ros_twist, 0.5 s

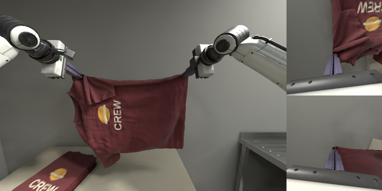R 683 -287 651, 95 0 -32, -32 0 -95, 3. L 685 278 648, 95 0 -32, -32 -1 -95, 3. Base. Head -5 8. Camera 162 -8 614, 99 -8 -14, -9 -100 0

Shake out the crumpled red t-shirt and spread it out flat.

right_twist: {linear: {x: 0.086, y: 0.000, z: -0.050}, angular: {x: 0.00, y: -0.09, z: 0.00}}
right_gripper: {position: 0.000}
left_twist: {linear: {x: 0.088, y: 0.001, z: -0.051}, angular: {x: 0.01, y: -0.08, z: 0.00}}
left_gripper: {position: 0.000}
cmd_vel: {linear: {x: 0.000, y: 0.000}, angular: {z: 0.000}}
head: {pan: 0.00, tilt: 0.00}
